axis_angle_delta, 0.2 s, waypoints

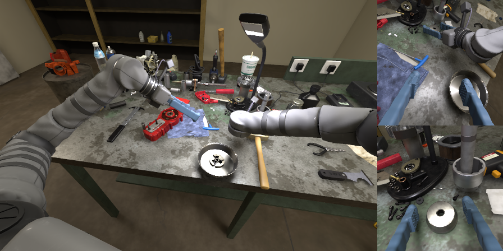R 761 -34 24, 84 -11 -53, -13 -99 0, 80. L 537 180 174, 40 -62 -68, -71 -67 20, 73. Camera 98 28 532, 69 25 -68, 34 -94 0

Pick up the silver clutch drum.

right position: 0.0 0.0 0.0; gripper: 4.0
left position: 0.0 0.0 0.0
